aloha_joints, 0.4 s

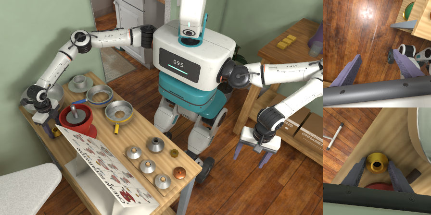R joints 96 42 -122 55 -70 70 -102, 577 -409 15, 0 0 -100, -94 -35 0, 61. L joints 40 122 -43 136 -72 75 -142, 240 420 148, 0 0 -100, 26 -96 0, 88. Torso joints 270. Base. Camera 855 423 1001, -55 -39 -74, -60 80 3
[0.701, 2.127, -0.743, 2.376, -1.251, 1.301, -2.487, 0.69, 1.673, 0.725, -2.125, 0.964, -1.216, 1.226, -1.773, 0.48, 0.270, 0.000, 0.000, 0.000]

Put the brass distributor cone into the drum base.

[0.702, 2.128, -0.743, 2.376, -1.250, 1.301, -2.487, 0.69, 1.845, 0.753, -2.153, 1.041, -1.192, 1.343, -1.709, 0.40, 0.270, 0.000, 0.000, 0.000]
